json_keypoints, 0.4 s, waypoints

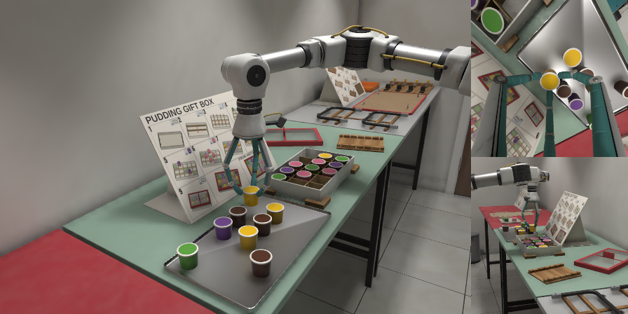R 600 12 76, 1 0 -100, -26 97 0, 40, tips 0 -25 199, 23 14 199, -23 14 199. Base. Camera 204 710 482, 50 -79 -37, -85 -52 -4
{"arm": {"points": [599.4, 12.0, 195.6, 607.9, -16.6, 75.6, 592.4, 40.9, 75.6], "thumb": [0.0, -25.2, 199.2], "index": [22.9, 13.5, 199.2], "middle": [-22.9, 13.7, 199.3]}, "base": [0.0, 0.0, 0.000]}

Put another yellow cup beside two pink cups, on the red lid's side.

{"arm": {"points": [598.6, -141.7, 232.1, 601.8, -162.3, 111.9, 586.4, -120.5, 112.6], "thumb": [0.0, -16.7, 197.1], "index": [12.9, 6.7, 196.2], "middle": [-12.1, 6.5, 196.3]}, "base": [0.1, -0.2, 0.000]}
